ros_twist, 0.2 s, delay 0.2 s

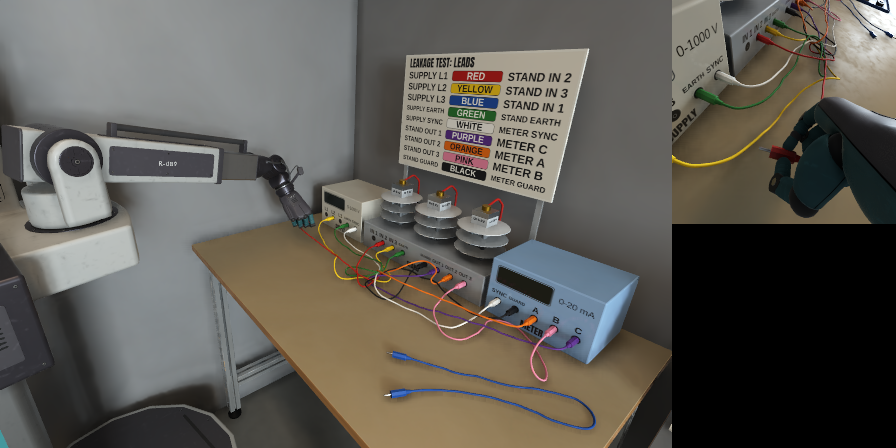R 691 -31 62, 38 12 -92, -20 -96 -21, 0, tips 16 36 104, 19 59 104, 7 32 70, -8 29 64, -17 31 56. Base. Camera -135 -881 557, 70 61 -38, 66 -75 1

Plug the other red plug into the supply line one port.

twist: {linear: {x: 0.013, y: 0.011, z: -0.013}, angular: {x: 0.00, y: 0.00, z: 0.00}}
gripper: {position: 0.000}
thumb: {thumb_x: 0.000, thumb_y: 0.000, thumb_z: 0.000}
index: {index_x: 0.000, index_y: 0.000, index_z: 0.000}
middle: {middle_x: 0.000, middle_y: 0.000, middle_z: 0.000}
ring: {ring_x: 0.000, ring_y: 0.000, ring_z: 0.000}
little: {little_x: 0.000, little_y: 0.000, little_z: 0.000}
cmd_vel: {linear: {x: 0.000, y: 0.000}, angular: {z: 0.00}}
